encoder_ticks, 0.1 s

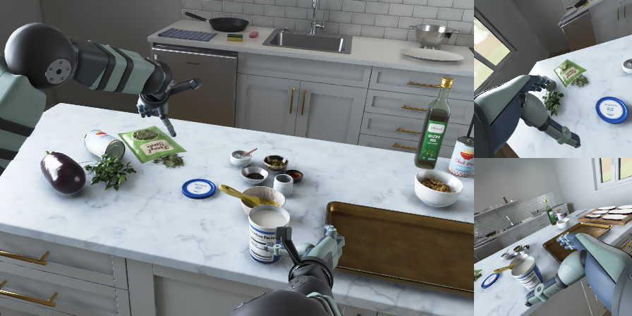R joints 126 21 26 100 -27 16 20, 602 4 183, 10 94 -33, 99 -10 2, 81, tips 13 -21 97, 18 101 97, 3 102 98, -11 103 94. L joints 147 -4 -26 90 23 -33 64, 539 467 230, 27 9 -96, 5 -100 -8, 81, tips 12 21 97, 18 -99 98, 3 -100 99, -11 -102 95. Torso joints 727. Camera 170 -467 673, 47 75 -47, 86 -51 4
3485,2291,2347,3186,1742,2228,2273,81,13,-21,97,18,101,97,3,102,98,-11,103,94,3720,2003,1751,3074,2308,1674,2771,81,12,21,97,18,-99,98,3,-100,99,-11,-102,95,727

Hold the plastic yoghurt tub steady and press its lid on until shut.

3451,2227,2356,3104,1782,2193,2293,81,13,-24,96,18,102,97,3,102,98,-11,103,94,3661,2041,1750,3007,2256,1710,2698,81,12,22,96,18,-101,97,3,-102,99,-11,-101,95,727
